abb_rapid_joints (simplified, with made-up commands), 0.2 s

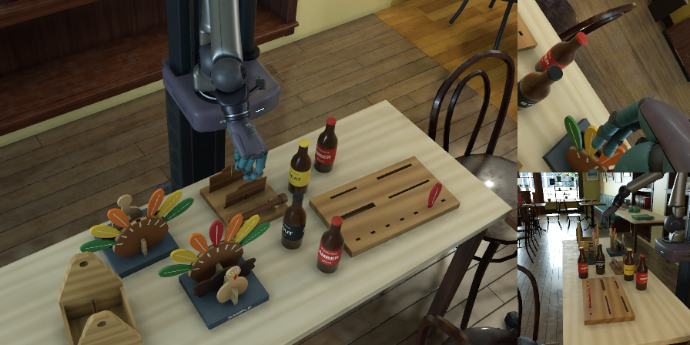R joints 18 0 -4 118 22 32 -61, 446 -121 272, -1 -25 -97, 95 30 -9, 20, tips 15 29 124, 24 64 125, 6 64 125, -10 40 66, -21 40 59. Torso joints 623. Base. Camera 1368 -656 1401, -58 36 -73, 48 88 5
MoveAbsJ [18.2,-0.3,-4.4,117.8,22.2,32.1,-61.1], v10, fine, tool0;
g_MoveTo 20.4;
Set_thumb [14.7,28.9,124.4];
Set_index [23.9,64.3,125.4];
Set_middle [6.1,64.3,124.9];
Set_ring [-9.8,40.5,65.8];
Set_little [-21.0,39.6,58.8];
Set_torso [622.5];
Set_base [0.0,0.0,0.0];

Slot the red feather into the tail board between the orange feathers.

MoveAbsJ [11.0,1.8,2.0,114.6,9.8,33.3,-42.7], v300, fine, tool0;
g_MoveTo 20.8;
Set_thumb [14.6,28.9,124.4];
Set_index [23.9,64.4,125.4];
Set_middle [6.1,64.2,124.9];
Set_little [-21.2,38.6,59.7];
Set_base [-0.1,0.1,0.0];
